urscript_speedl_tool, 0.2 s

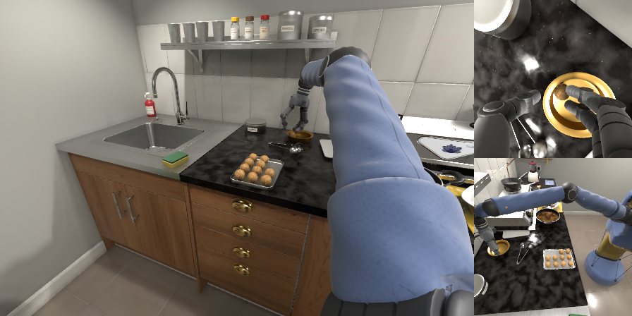R 292 353 1094, -23 97 -3, 95 23 22, 45, tips 0 -34 177, 15 33 178, -15 33 178. Base. Head -43 26. Camera 421, 0 44 90, 100 0 0

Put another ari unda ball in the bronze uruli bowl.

speedl(in_tool([-0.040, -0.036, -0.024, -0.14, 0.20, -0.05]), a=5)
rq_move(181)
set_thumb([0.000, 0.000, 0.000])
set_index([0.000, 0.000, 0.000])
set_middle([0.000, 0.000, 0.000])
set_base([0.000, 0.000, 0.00])
set_head([0.00, 0.00])
